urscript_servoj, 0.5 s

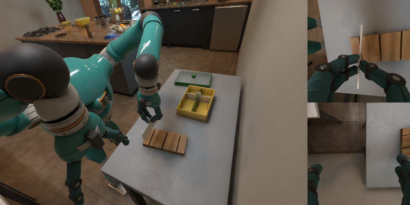R joints 154 81 -104 95 -59 100 133, 476 -275 248, 0 0 -100, 0 100 0, 126, tips 0 -75 146, 12 74 147, -12 74 147. L joints 145 39 -100 89 -52 81 66, 450 -20 130, -11 1 -99, 99 -9 -11, 0, tips 0 7 144, 12 -6 146, -12 -6 146. Torso joints 394. Base. Camera 683 -350 552, -40 65 -64, 89 43 -13
servoj([2.6796, 1.4210, -1.8068, 1.6622, -1.0240, 1.7441, 2.3194]) # right
rq_move(0) # right
set_thumb([0.000, -0.075, 0.146]) # right
set_index([0.012, 0.074, 0.147]) # right
set_middle([-0.012, 0.074, 0.147]) # right
servoj([2.5223, 0.6893, -1.7401, 1.5562, -0.9022, 1.4092, 1.1517]) # left
rq_move(255) # left
set_thumb([0.000, 0.007, 0.144]) # left
set_index([0.012, -0.006, 0.146]) # left
set_middle([-0.012, -0.006, 0.146]) # left
set_torso([0.394])
set_base([0.000, 0.000, 0.0000])

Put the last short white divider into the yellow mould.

servoj([2.6770, 1.4211, -1.8080, 1.6641, -1.0245, 1.7413, 2.3195]) # right
servoj([2.4830, 0.7934, -1.6960, 1.5535, -0.9855, 1.5250, 0.7279]) # left
set_thumb([0.000, -0.019, 0.127]) # left
set_index([0.012, 0.015, 0.134]) # left
set_middle([-0.012, 0.016, 0.134]) # left
set_base([0.000, 0.000, 0.0001])
